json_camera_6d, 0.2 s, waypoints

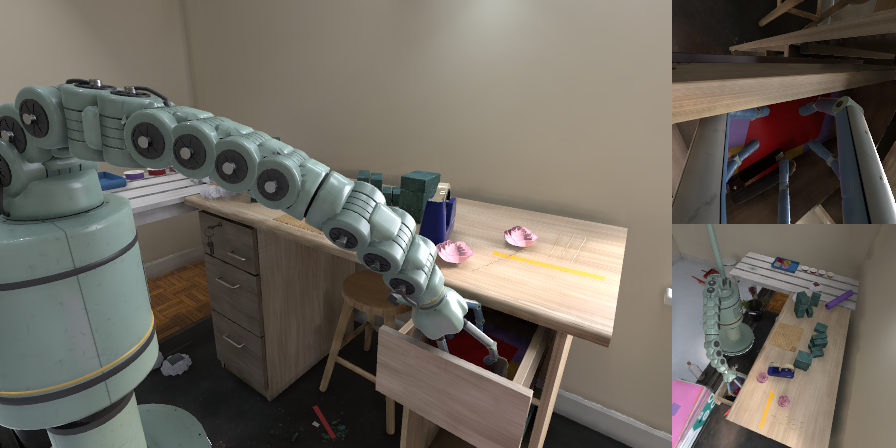R 252 255 731, 48 67 57, 88 -38 -29, 80, tips 0 -46 192, 44 -14 192, 27 37 192, -27 37 191, -44 -14 192. Camera 523, 0 -94 -34
{"arm": {"position": [0.252, 0.255, 0.731], "rotation": [-0.026, -0.640, 0.768, 0.878, -0.381, -0.289], "gripper": 0.080, "thumb": [0.000, -0.046, 0.192], "index": [0.044, -0.014, 0.192], "middle": [0.027, 0.037, 0.192], "ring": [-0.027, 0.037, 0.191], "little": [-0.044, -0.014, 0.192]}}

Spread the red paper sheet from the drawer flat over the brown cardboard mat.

{"arm": {"position": [0.252, 0.268, 0.736], "rotation": [-0.026, -0.640, 0.768, 0.878, -0.381, -0.289], "gripper": 0.080, "thumb": [0.000, -0.046, 0.192], "index": [0.044, -0.014, 0.192], "middle": [0.027, 0.038, 0.192], "ring": [-0.027, 0.038, 0.192], "little": [-0.044, -0.014, 0.192]}}
